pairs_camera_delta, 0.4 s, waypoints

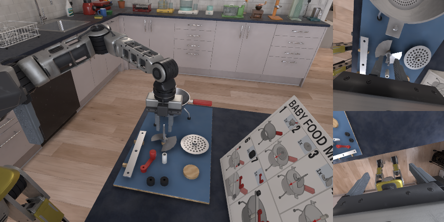R -217 73 270, -2 82 57, -18 55 -81, 110. L -8 56 704, -2 83 56, 99 9 -10, 30. Base. Camera 1438, 2 -82 -57

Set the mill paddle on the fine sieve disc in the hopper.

R: position x=+0 y=+0 z=+0 | L: position x=-1 y=+14 z=+9 | base forward=+0 left=+0 turn_left=+0.0
